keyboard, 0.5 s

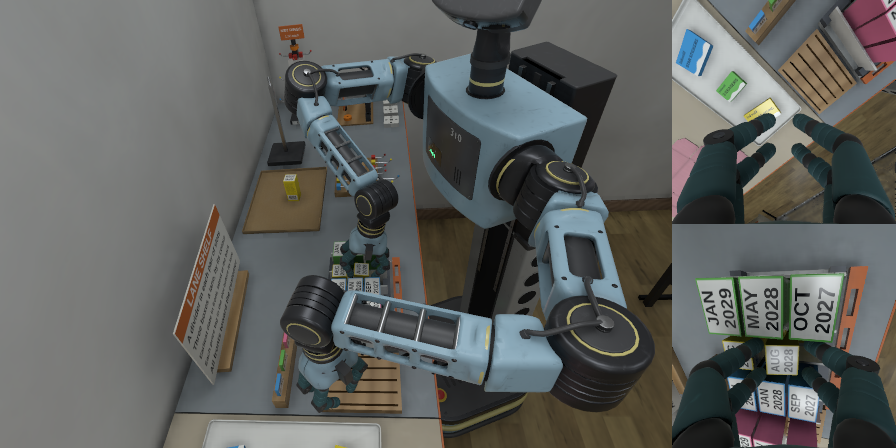R -24 749 607, -19 98 1, 98 19 -6, 41, tips 19 -28 130, 19 28 131, -19 28 131, -19 -28 131. L -77 639 277, 0 100 0, 75 0 66, 17, tips 19 16 131, 19 -16 131, -19 -17 131, -19 16 131. Base. Camera 1656, -8 70 71, 99 12 0

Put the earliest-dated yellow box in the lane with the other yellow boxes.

R> a19 r61 w36 k2 e8 l1 middle 0 1 0
